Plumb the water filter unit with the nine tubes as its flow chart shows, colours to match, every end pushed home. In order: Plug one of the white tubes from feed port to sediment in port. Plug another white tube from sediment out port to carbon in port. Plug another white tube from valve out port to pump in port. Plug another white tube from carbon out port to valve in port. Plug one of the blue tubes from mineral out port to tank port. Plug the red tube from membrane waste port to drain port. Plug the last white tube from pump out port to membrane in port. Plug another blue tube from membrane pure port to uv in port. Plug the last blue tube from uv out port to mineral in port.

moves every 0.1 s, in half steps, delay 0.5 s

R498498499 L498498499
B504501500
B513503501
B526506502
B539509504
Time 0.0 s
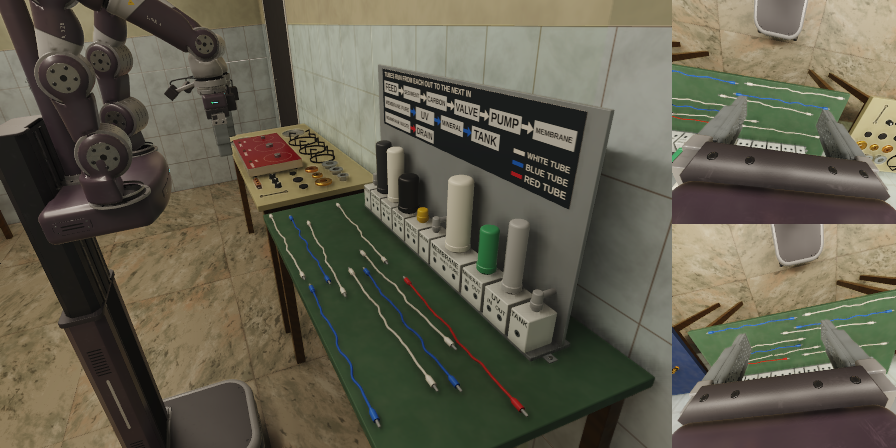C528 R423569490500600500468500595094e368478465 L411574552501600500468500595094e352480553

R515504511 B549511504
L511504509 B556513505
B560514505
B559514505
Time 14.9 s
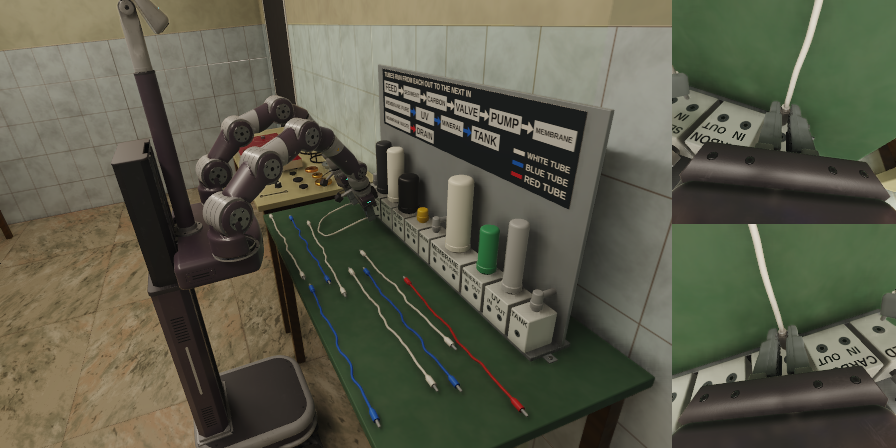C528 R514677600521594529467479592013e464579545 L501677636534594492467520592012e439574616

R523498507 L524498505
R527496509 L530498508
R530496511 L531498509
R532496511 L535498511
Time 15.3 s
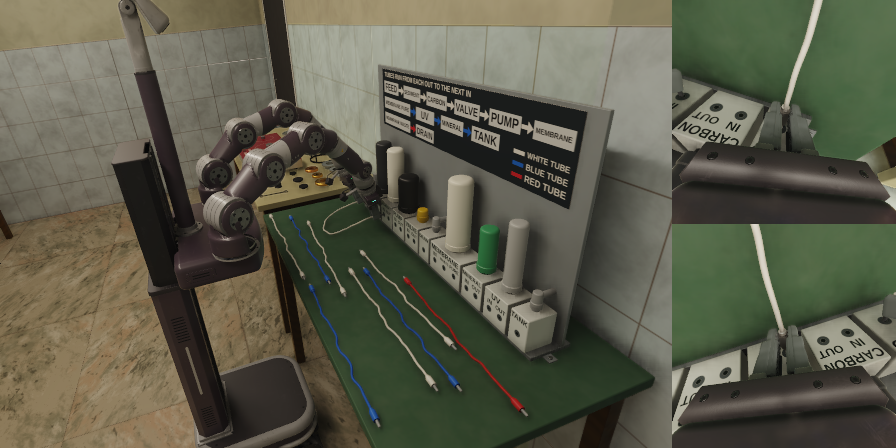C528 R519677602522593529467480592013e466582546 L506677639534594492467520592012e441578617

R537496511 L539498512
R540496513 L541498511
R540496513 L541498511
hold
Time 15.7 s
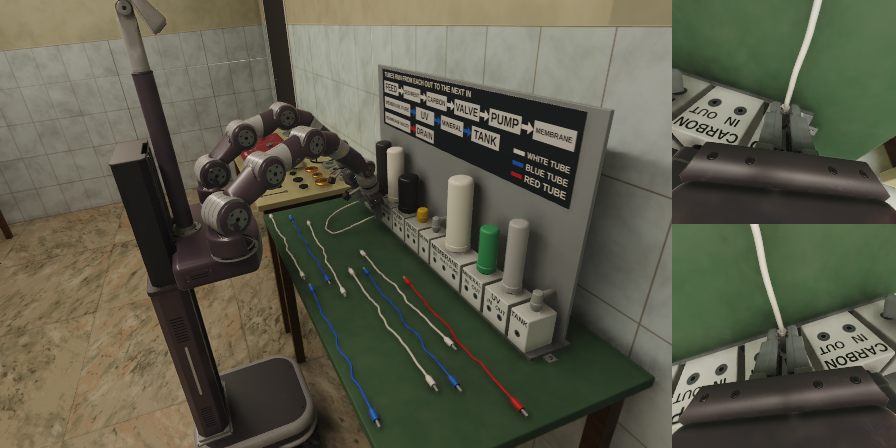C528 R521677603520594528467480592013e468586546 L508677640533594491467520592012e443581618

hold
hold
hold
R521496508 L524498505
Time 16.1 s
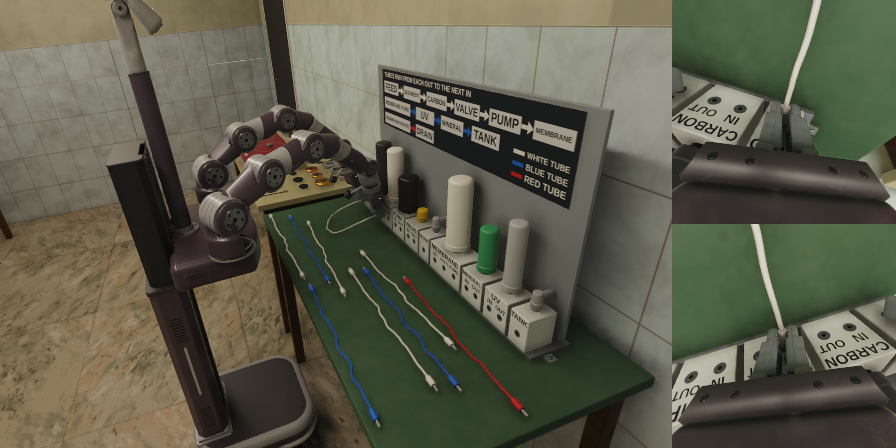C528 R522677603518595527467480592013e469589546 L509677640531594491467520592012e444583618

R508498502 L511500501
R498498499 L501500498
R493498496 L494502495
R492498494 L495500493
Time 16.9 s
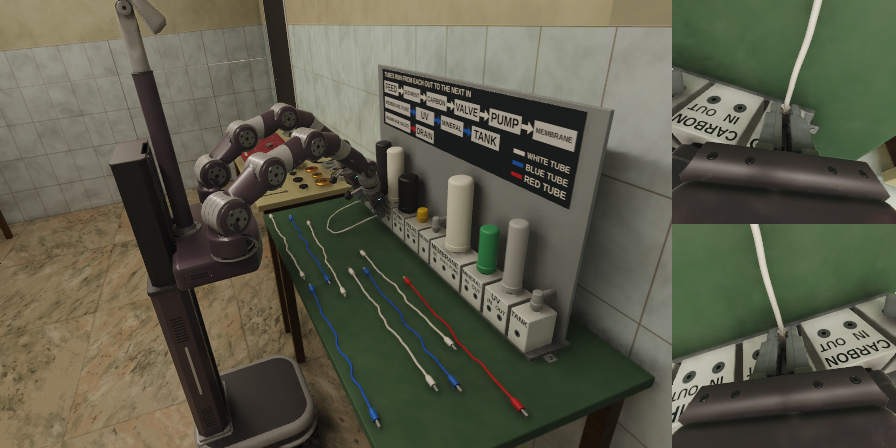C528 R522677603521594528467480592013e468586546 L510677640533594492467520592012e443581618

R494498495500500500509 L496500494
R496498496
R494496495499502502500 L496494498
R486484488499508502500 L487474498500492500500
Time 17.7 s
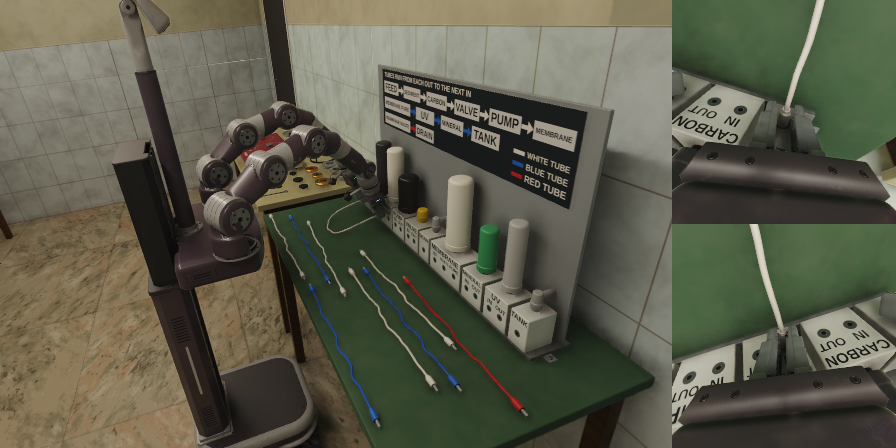C528 R522677603523593529467479592013e467584546 L509677640535593492467520592022e442579617

R441474435493540501500 L417462497504460504500
R436482431493538501500 L412472497504460506500
R435486428493538501500 L411480496504462506500
R432490424493540501500 L406484496504462506500
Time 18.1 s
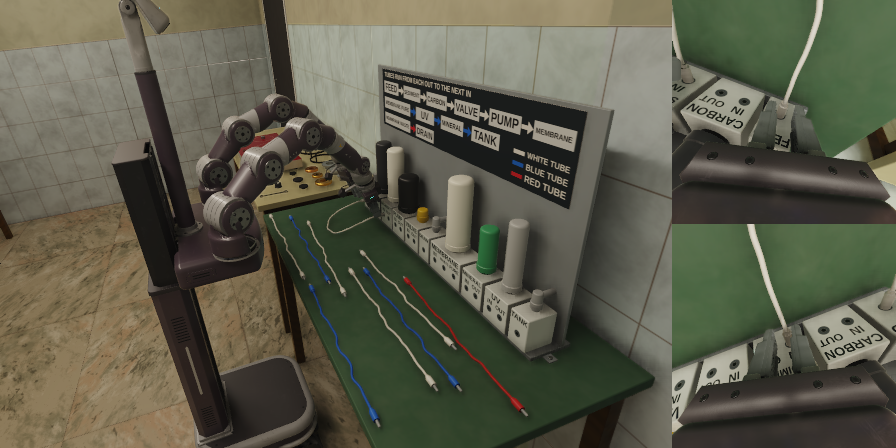C528 R518672599526593526477480595022e463577544 L504669640535593497457520588022e437570615

R431492423492540503500 L404488495504462506500
R429494423494540504500 L403492497504460506500
R432496422494538504500 L403496497503460508500
R433500423492538503500e471476481 L403502497503462508500
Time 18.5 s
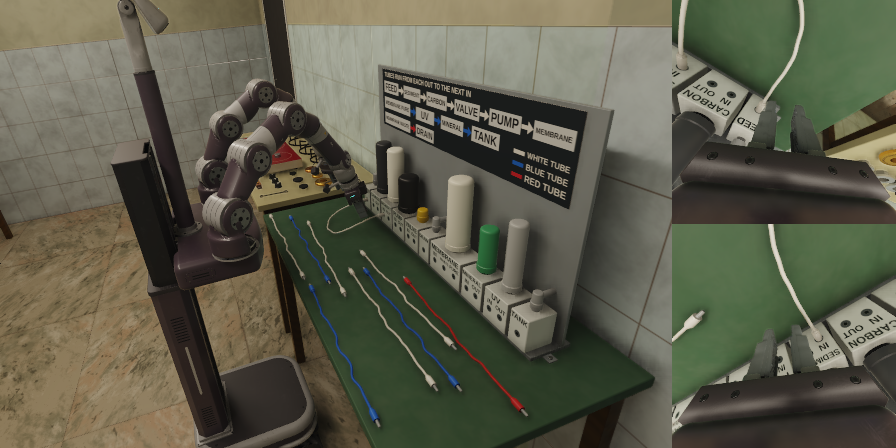C528 R505666586531594515504483598022e454564540 L486661639533594509433516573022e426557609

R433502423491540505500e474480485 L405504498503462508500e461492485
R433506424493540505500e477484484 L406508501501460507500e462496486
R434508425496540504500e480486486 L407512499501460507500e466502488
R438510427496540504500e486488488 L410520498501460507500e471506490
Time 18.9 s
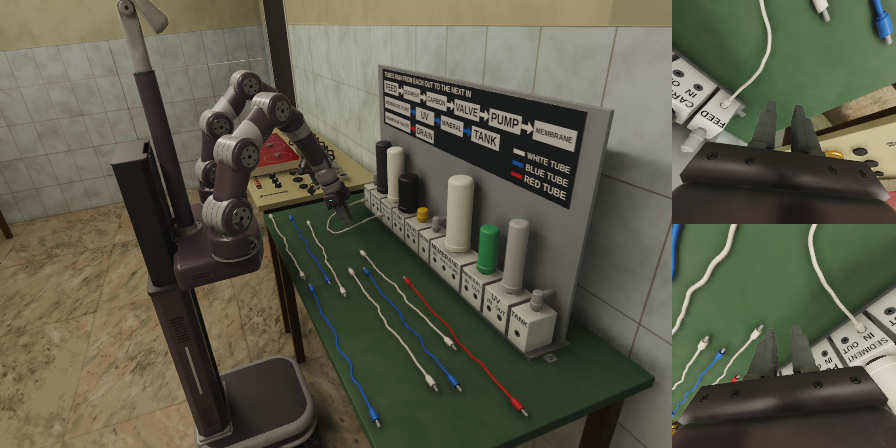C528 R491665570532595502533487594022e445557534 L467658639526595519415513551022e416549605

R440514428493538505500e487496489 L414524498501460507500e490506497
R443520430495538506500 L416532499501462507500
R444526432496540504500 L420540500501462507500
R445532435496540504500 L422548500501460507500
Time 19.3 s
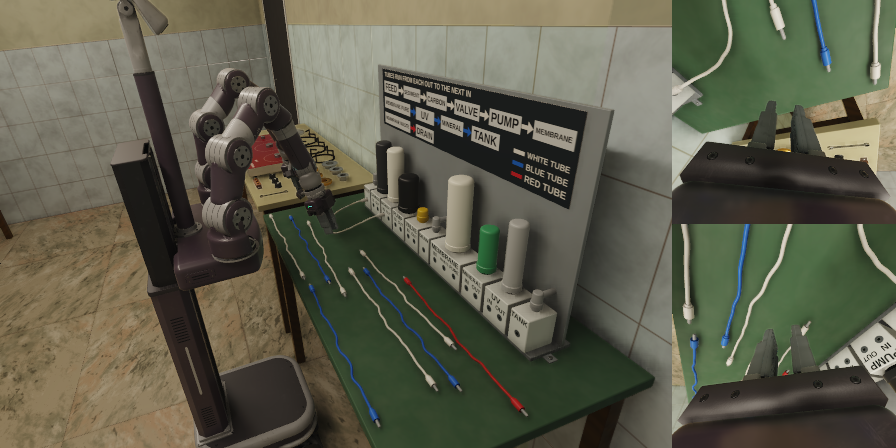C528 R477665554529595489558492581022e439552530 L447659638515595526404508525022e407547601

R451536440497536505500e506510505 L428554500499462506500e503538521
R463534453498530504500 L445550499500470504500
R475528470498522504500 L464540500501478503500
R486516484 L480522499e507516512
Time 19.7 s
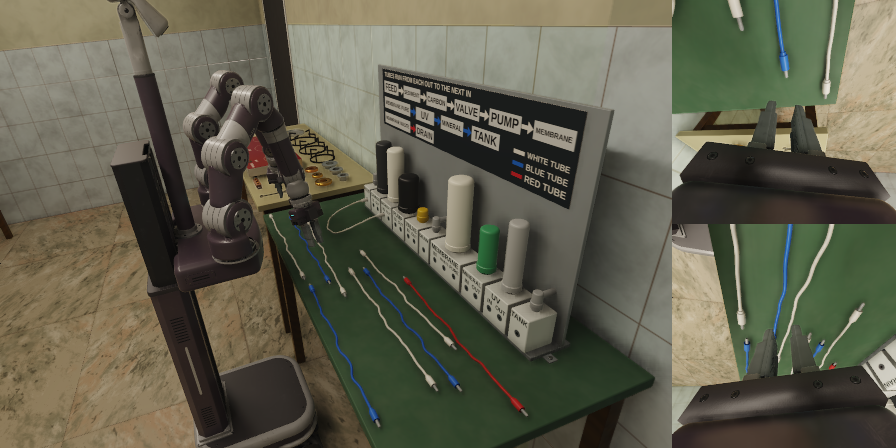C528 R465668540521596479578496562022e436551527 L429665638503596529400504497022e402549601

R495504493 Le507504508
R499498497500500500500 L499500497
hold
R500502500 L499500497
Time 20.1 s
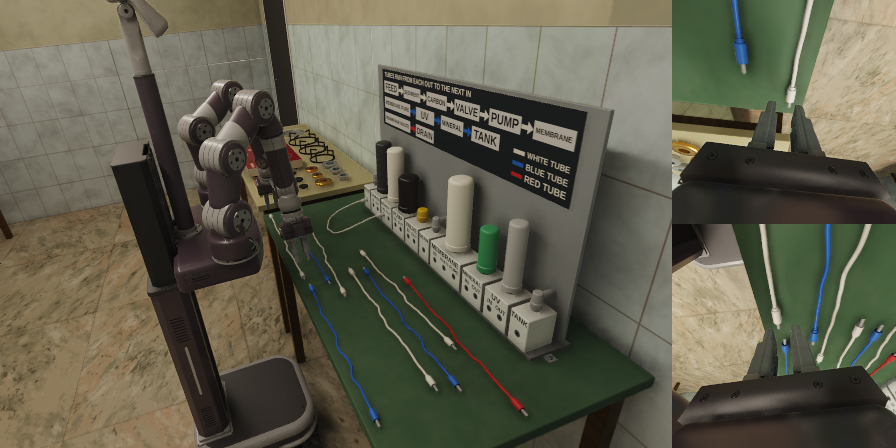C528 R455676527512596473592499539022e437554528 L414676639492596527404501471022e401556604

R501518507 L503512499500498500500
R500532513 L504524500
R500534513 L503528499
R500530504 L501528498
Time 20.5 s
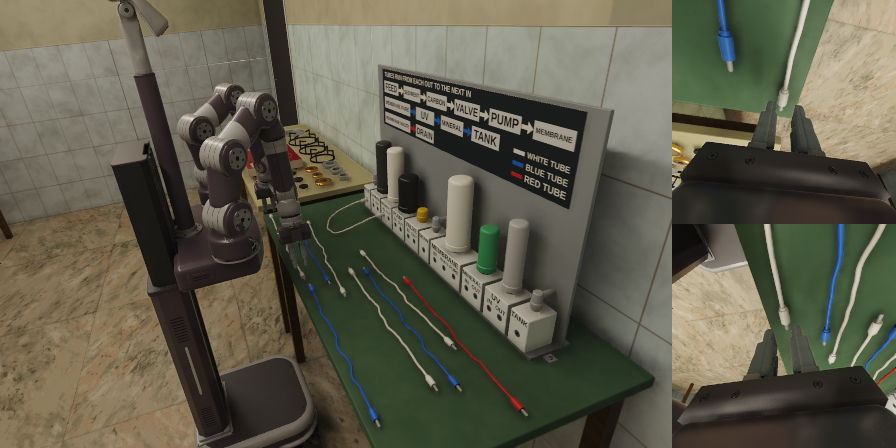C528 R453678526510596472594500535022e438555529 L412679639491596527406500467022e402559605

R498526499 L499524497
R499522497 L499520497
R499512497 L499512497
hold
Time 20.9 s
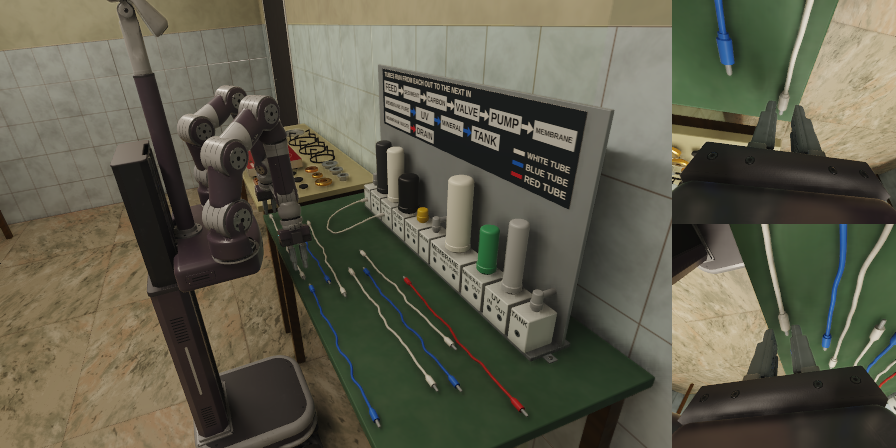C528 R453682527510595472594501535022e439559532 L412682639490596527406500466022e403561606

hold
R500500500500502500478 L501500498500500500477
hold
hold
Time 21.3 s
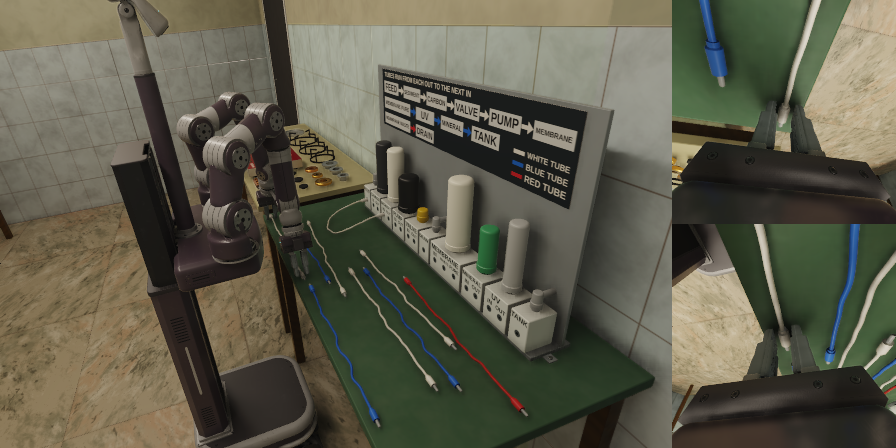C528 R453688528510595472594501535022e441564535 L412687639490596527406500466022e403567607

hold
hold
hold
R500474500503496499500e480480472 L499474497500502500500
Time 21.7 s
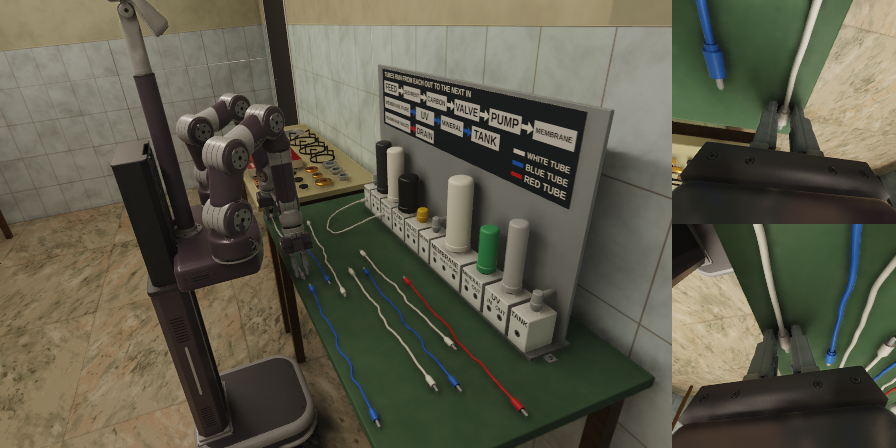C528 R453688528510595472594500534022e441565535 L413688639490596527406500466013e403567607

R502444501503494499500 L504444497500504500500
R506416505500488500500 L511414496500510500500
R513404513498482499500 L521402493500516500500
R526404528499476497500e458446441 L541404489501524498500e492450485
R539416539501470498500 L560416487501532498500
R549436549502464496500 L575436483500536496500
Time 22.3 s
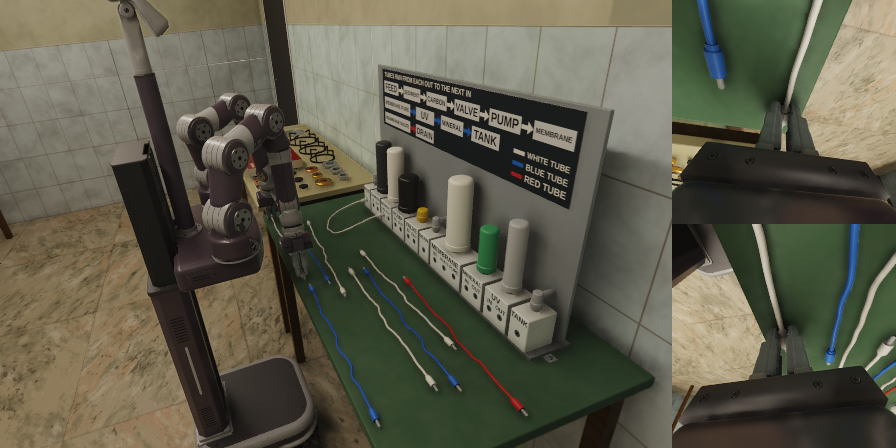C528 R453686528510596473594500535013e439563532 L413686639490596527406500466012e403565606

R555458556503462495500 L583460481498538495500
R558476562503462495500 L588478483498540495500
R559488560504460496500 L589490482499540493500
R558496560506460496500 L588498481499540493500
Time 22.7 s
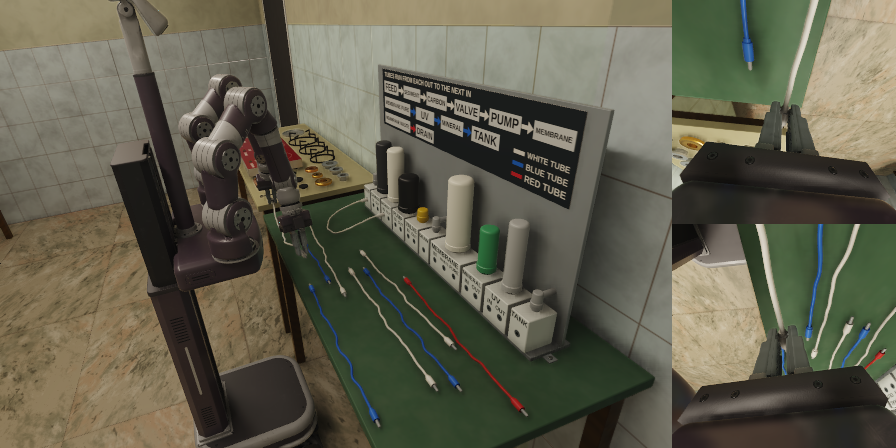C528 R456667532515596475588498547013e431550521 L418667637495596529403501478012e400549601

R556498559506462496500 L588498481499540493500
R556502559506462496500 L588502481496540494500
R556506559506462496500 L588506481496540494500
R556508559506462496500 L586508480496540494500
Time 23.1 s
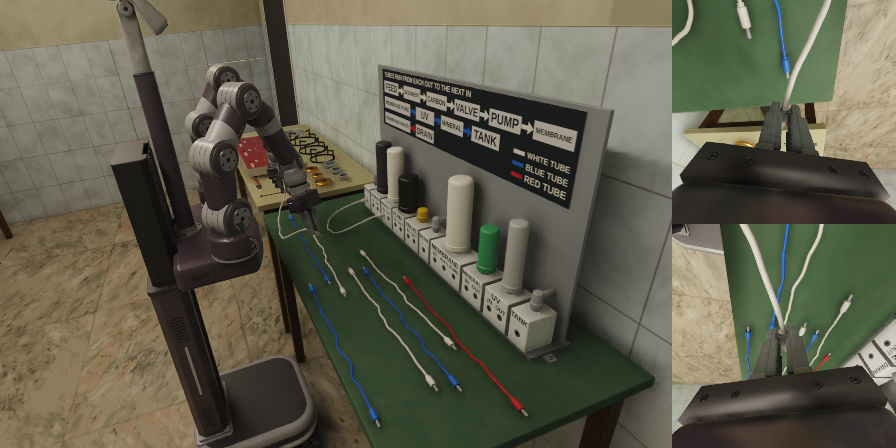C528 R467657543523595482573495569013e431547520 L435657634505596529400504505012e402543597

R556510559506462496500 L586510480496540494500
R554510558508462497500 L584514479496538494500
R553514555508462497500 L584516479496538494500
R553518555508462497500 L581518480496540494500
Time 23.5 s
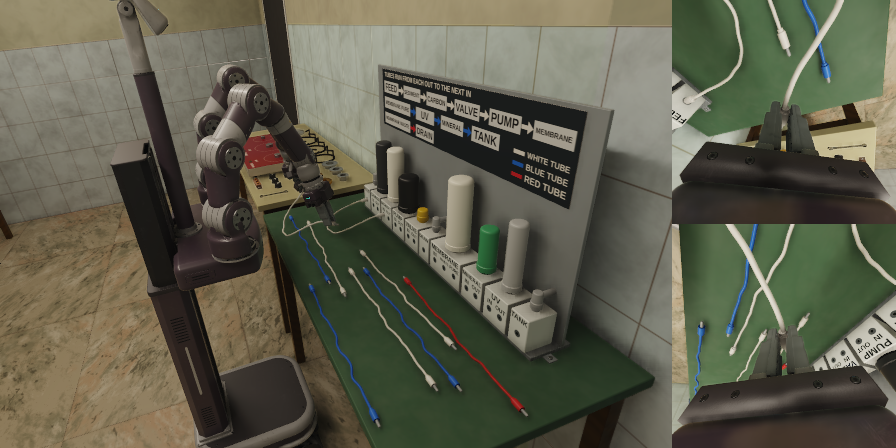C528 R480657556529595492550492586013e436550524 L453657630517595525406508533012e410544598

R555522556507460499500 L583522481496540494500
R556526554507462499500 L584528483496540494500
R557532552507462499500 L583534485494540495500
R558540549507462499500 L581540489494538495500
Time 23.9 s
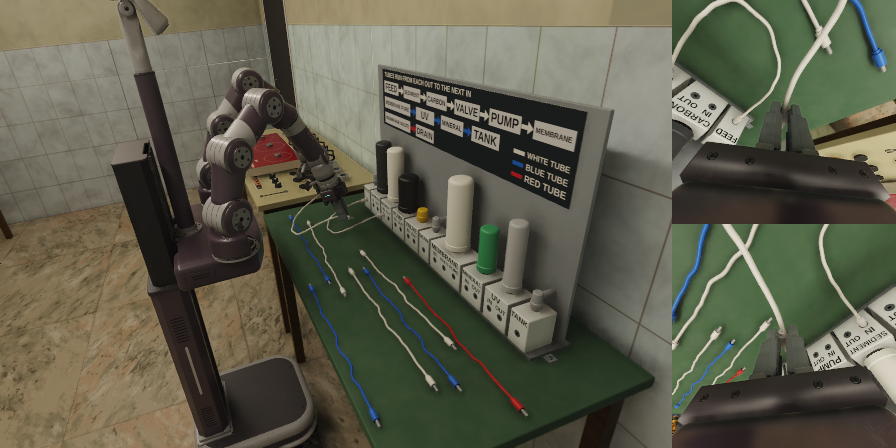C528 R492659569531595504524488596013e443554530 L472660626526595516419512558012e421548601

R557548544507464499500 L578546492496538496500
R547546532506470501500 L562544497496530496500
R532536520504480500500 L540536500497520496500
R515520510503490499500 L519520498499512497500
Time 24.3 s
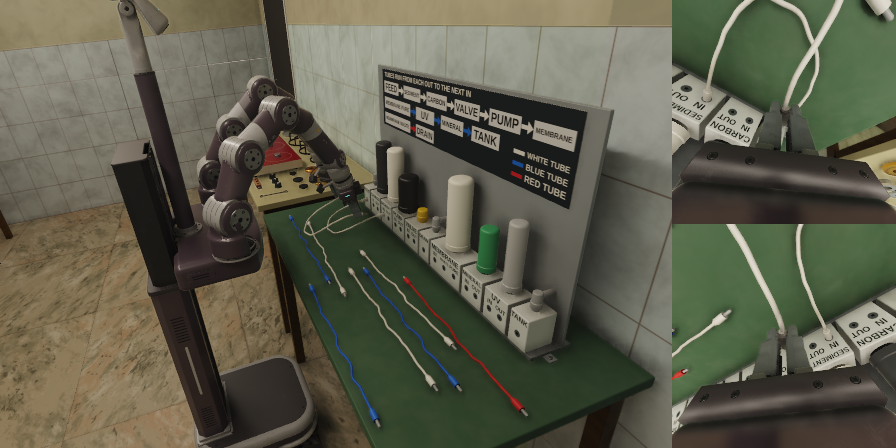C528 R503664581528594517496484599013e453561535 L489665623532595506439515578012e431556603

R504506502503496499500 L505504498
hold
L498498499
R502500496
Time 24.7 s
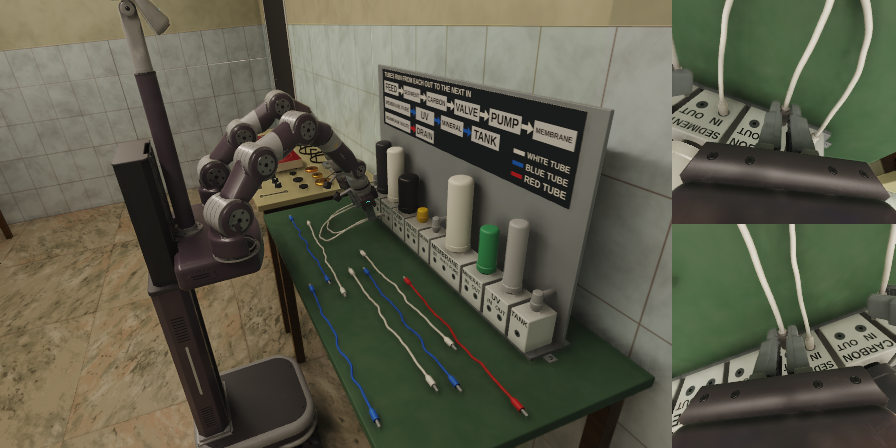C528 R515673591522594527471480594013e463574540 L505675622533594494461519590012e442569608

R507502495 L503496504
R514502494 L507494508501500498500
R518502495 L510494507
R517500502 L511496505
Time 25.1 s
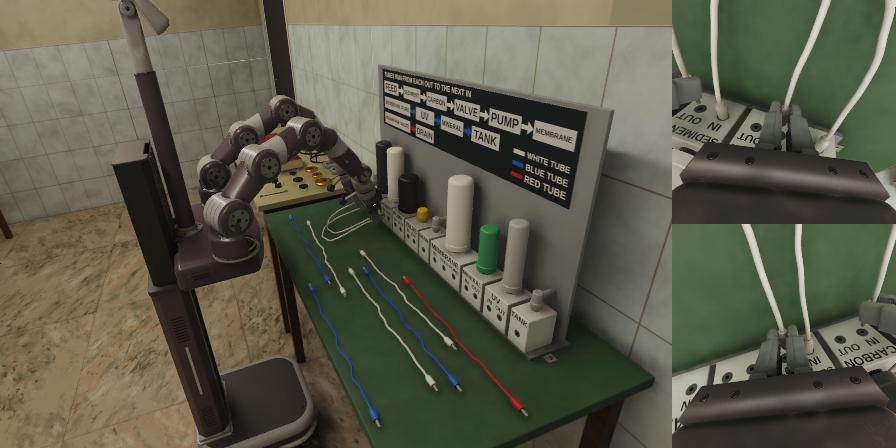C528 R517676592521593530466479592013e466577540 L508677622534594492467520592012e444573609

R513498504 L512498504
R513496504 L512498504
R516496503 L516498503
R520498505 L520498505
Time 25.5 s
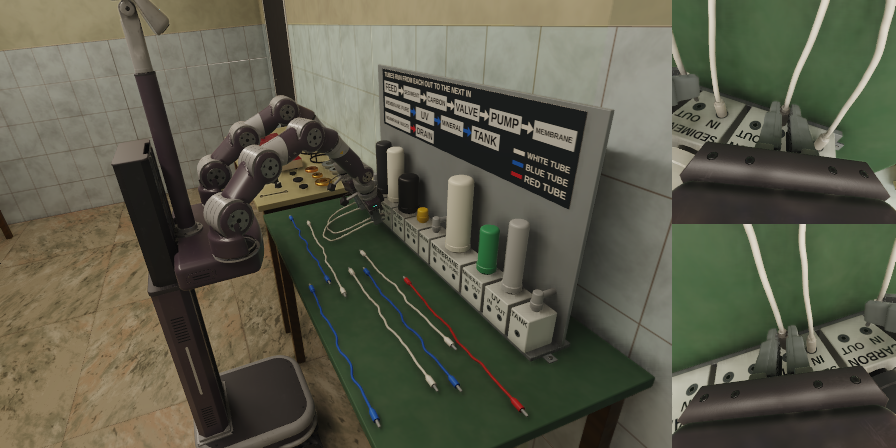C528 R519677592521593529466479592013e467578540 L509677623534594492467520592012e444573609

R525498508501502498500 L522496509
R531498509 L530496511
R531498509 L530496511
R535498511 L534496512
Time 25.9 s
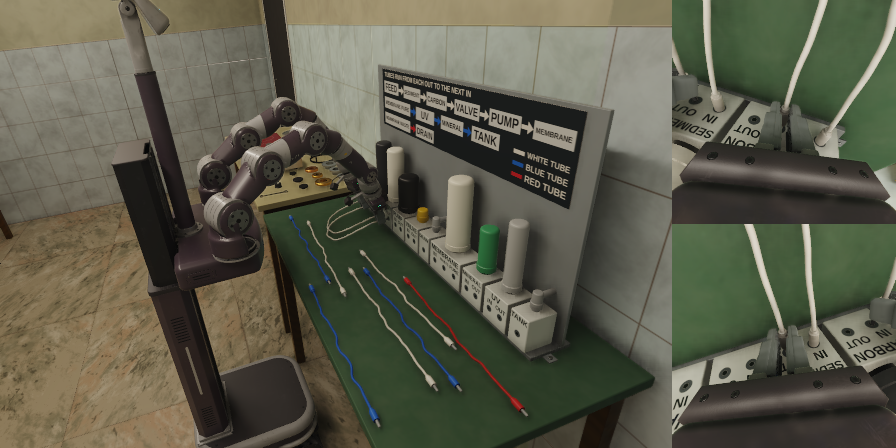C528 R523677592521593529466479592013e468580540 L511677624534594492467520592012e445575610

R539498512 L538496514
R540498513 L539498515
hold
hold
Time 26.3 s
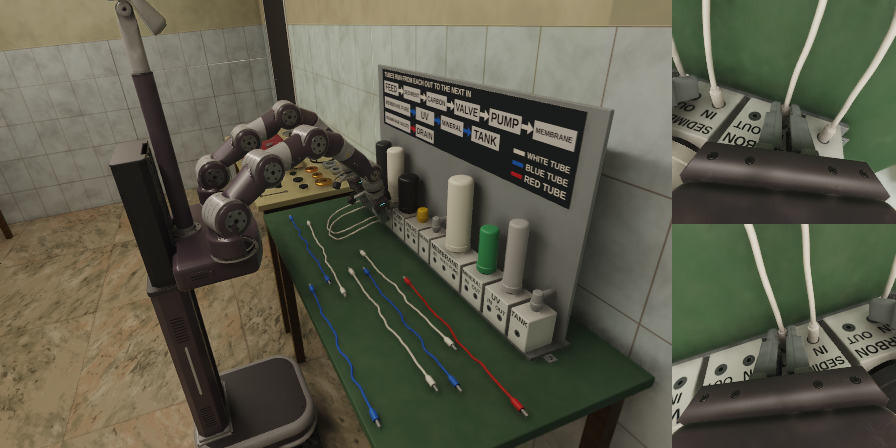C528 R525677593519594529466479592013e470584541 L513677625532594491467520592012e447578610

R535498511 L534496512
hold
R533498510 L530496511
R521500506 L521498508
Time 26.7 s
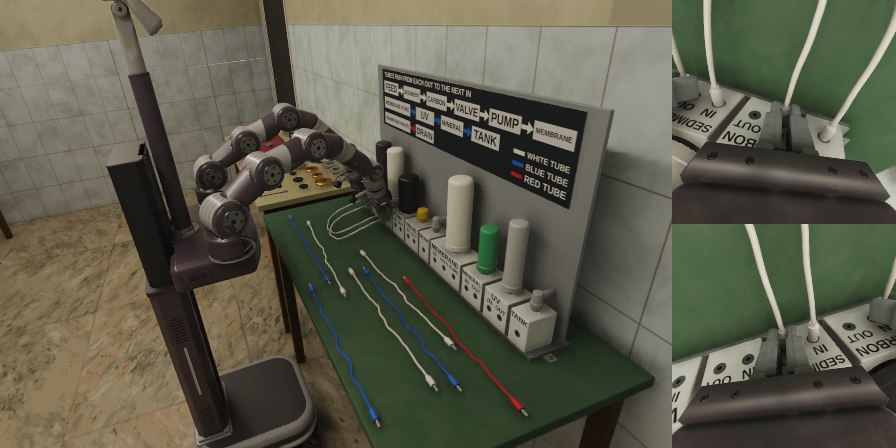C528 R525676593518594528466479592013e472587541 L514677625531595490467520592012e448581611

R508500502 L508498502
R499500497 L498500499
R492500494 L493500496
R492500494 L491500496
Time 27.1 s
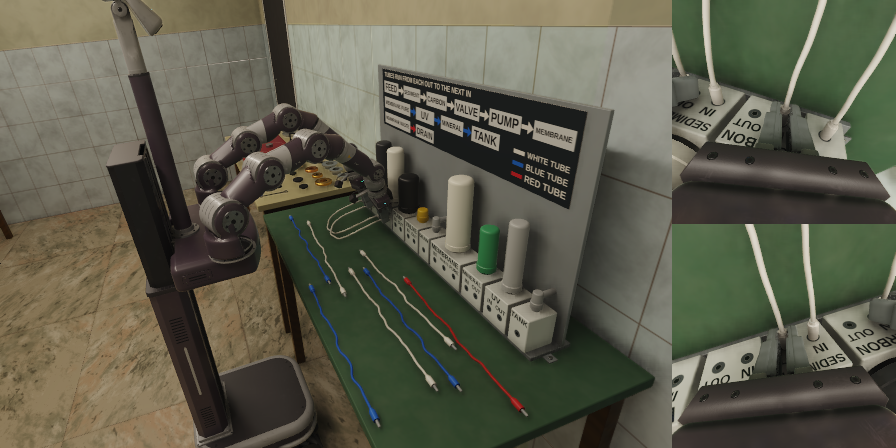C528 R526677593517594528466479592013e472587541 L514677625531595490467520592012e448581611

hold
hold
R494500495498500499510 L493500496500500500510
R494500495499500502509 L495500497500500500509
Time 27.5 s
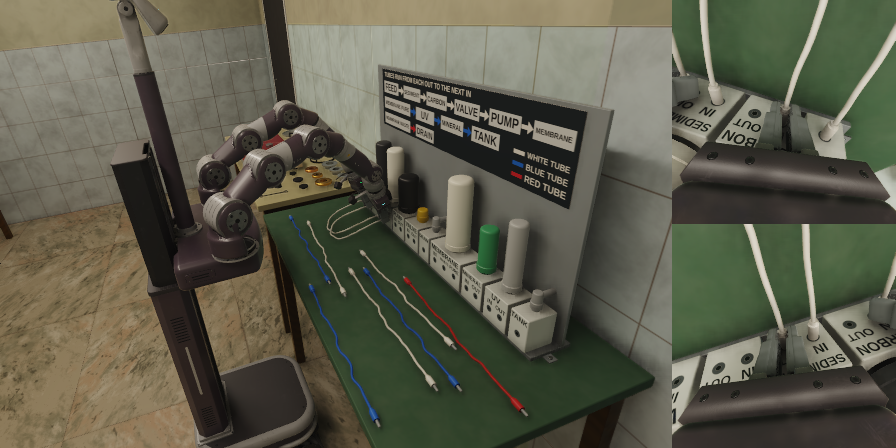C528 R526677594521593529467478592013e470584541 L514677625534594492467520592012e447578610

R496500496
R500496496500502500500 L499494497500498500500
R495484488498508499500 L493484496500490500500
R488468474498518499500 L481468493502482501500
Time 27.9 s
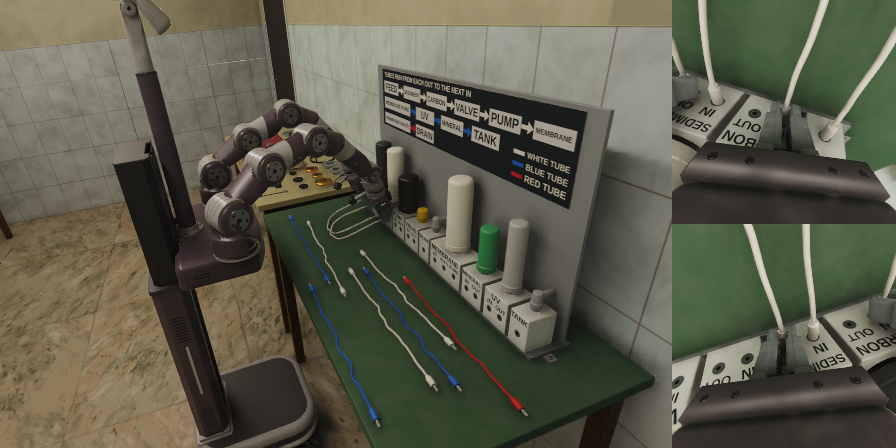C528 R526677594522593530466478592013e470582540 L514677625535593492467520592012e446576610

R487460454498528499500 L470460488502472501500
R488462434496534498500 L466462483504464502500
R491470420496536500500 L466470479503462504500
R496476413496536500500 L467476477504462504500
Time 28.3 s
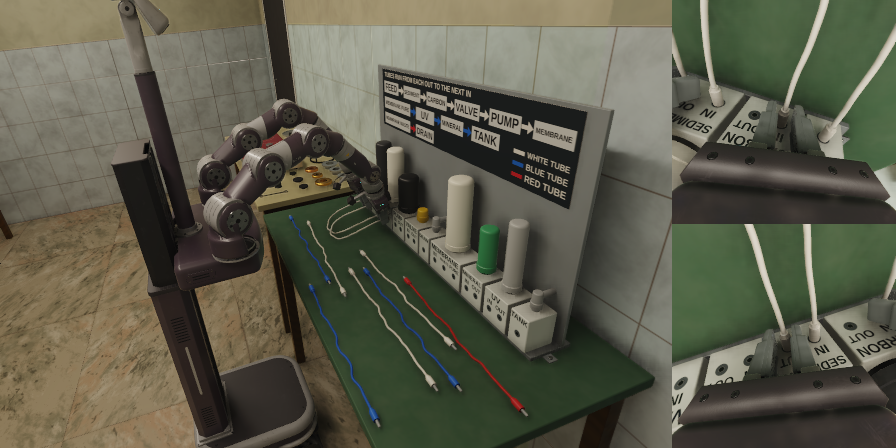C528 R525677593521593529468479592022e469582540 L514677625535593492466520592021e446576610

R499482408493536501500 L469482476504462504500
R499486403493538501500 L468486475504460504500
R498490401493538501500 L466490474504460504500
R500492400492538503500 L466492474504460506500
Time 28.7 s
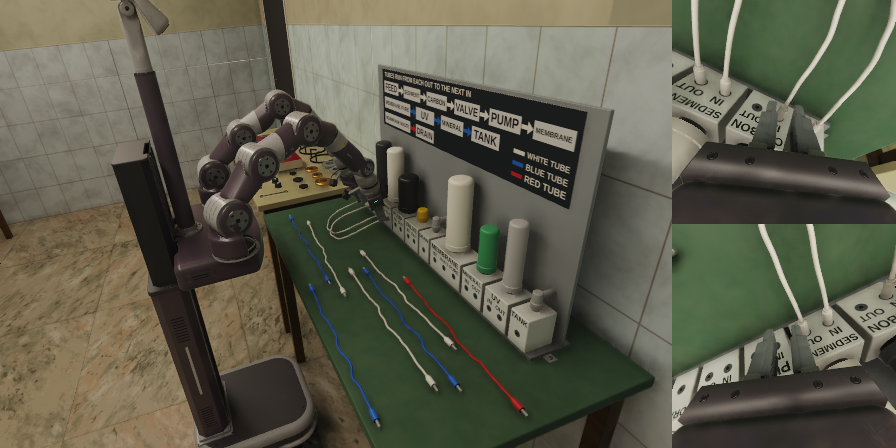C528 R523669582528593522488481597022e465573536 L508669623535594502446519582021e441568605

R502494396492538503500 L467494472504460506500
R502496396492538503500 L469496473504460506500
R500498395492538503500 L469500473502460505500
R501498398492538503500 L469498476502460505500
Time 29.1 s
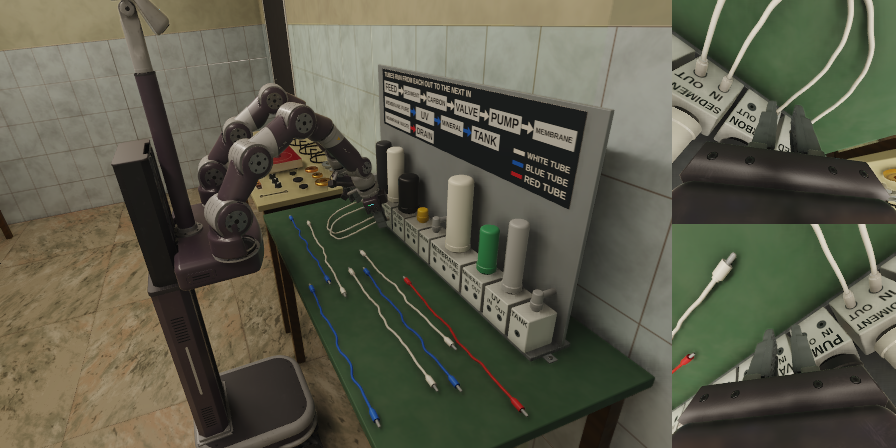C528 R523666562532594511514484598022e463564529 L501666617530594514425515564021e438561598

R502498401492538503500 L469500476502460505500
R504500402492538503500 L469502476502460505500
R503500403494538504500 L469504476499460506500
R504502406496538504500 L470504479499462506500
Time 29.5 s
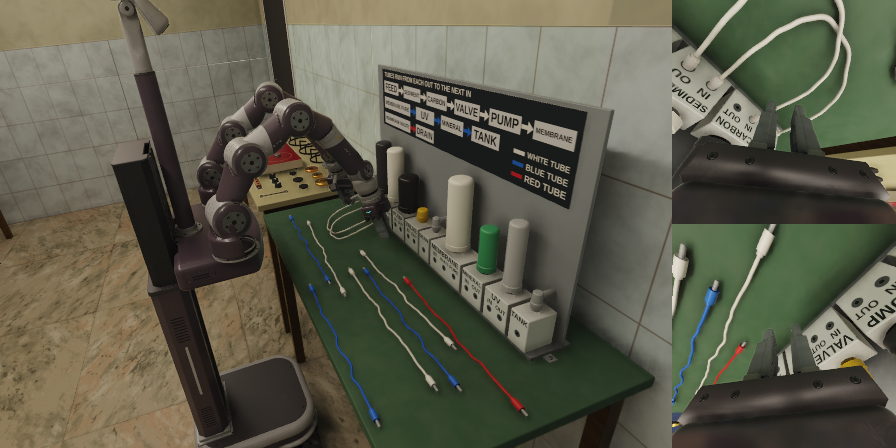C528 R523665541531595498541489591022e462561521 L494665612521595523409510540021e437559592

R502504410496538504500 L472508480499462506500
R501506411494538504500 L473510482500460504500
R501508416494536504500 L473514482500462504500
R502510423496536504500 L475514483498464504500
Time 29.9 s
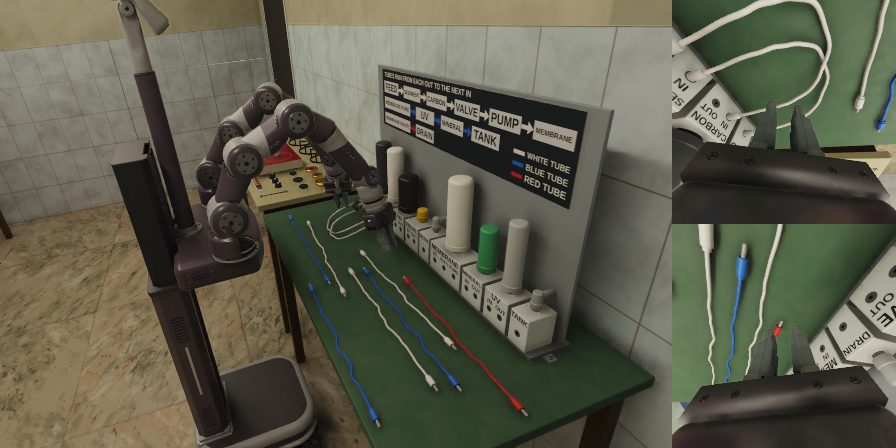C528 R524665520526595486564494576022e463560513 L488666606509595529401506511021e437559587

R501510438498530504500 L481514488498470504500
R502508459497522501500 L486510493499478502500
R499504479 L490506497499488502500
hold
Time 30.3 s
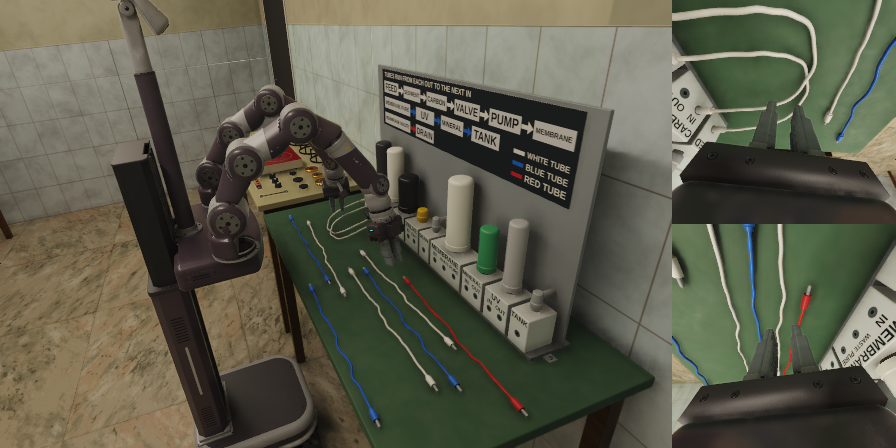C528 R525666501518596477583498556022e467561506 L483668602497596529402503482021e438560584

R497496501500500500500
hold
R498498499
hold
